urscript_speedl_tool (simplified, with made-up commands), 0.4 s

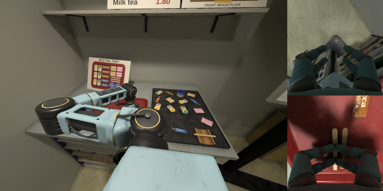R -81 516 443, 0 100 0, 11 0 99, 0, tips 19 -8 110, 19 8 109, -19 8 109, -19 -8 109. L -246 246 -348, 0 100 0, -63 0 78, 40, tips 19 28 131, 19 -28 131, -19 -28 131, -19 28 131. Base. Head -83 37. Camera 1316, 0 60 80, 100 0 0

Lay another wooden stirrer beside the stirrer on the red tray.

right: speedl(in_tool([0.000, 0.000, 0.000, 0.00, 0.00, 0.00]), a=5)
right: rq_move(232)
right: set_thumb([0.000, -0.022, 0.005])
right: set_index([0.000, 0.020, 0.005])
right: set_middle([0.000, 0.020, 0.005])
right: set_ring([0.000, -0.021, 0.004])
left: speedl(in_tool([0.000, 0.000, 0.000, 0.00, 0.00, 0.00]), a=5)
left: rq_move(164)
left: set_thumb([0.000, 0.000, 0.000])
left: set_index([0.000, 0.000, 0.000])
left: set_middle([0.000, 0.000, 0.000])
left: set_ring([0.000, 0.000, 0.000])
set_base([0.000, 0.000, 0.000])
set_head([0.00, 0.00])
